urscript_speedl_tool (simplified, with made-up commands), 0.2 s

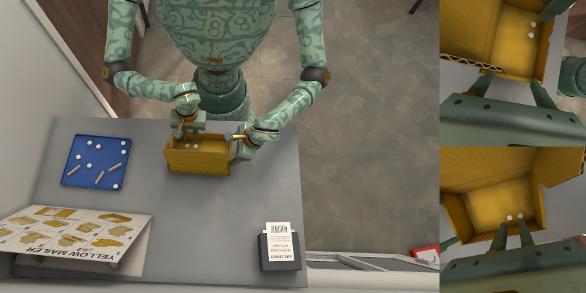R -108 937 415, -2 98 -18, -100 0 7, 24. L 37 952 369, -44 90 3, 8 0 100, 79. Base. Camera 1029, -1 93 37, 100 1 0

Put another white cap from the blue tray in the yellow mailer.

right: speedl(in_tool([-0.002, 0.204, -0.050, 0.00, 0.00, 0.00]), a=5)
right: rq_move(198)
left: speedl(in_tool([0.000, 0.000, 0.000, 0.00, 0.00, 0.00]), a=5)
left: rq_move(72)
set_base([0.000, 0.000, 0.00])
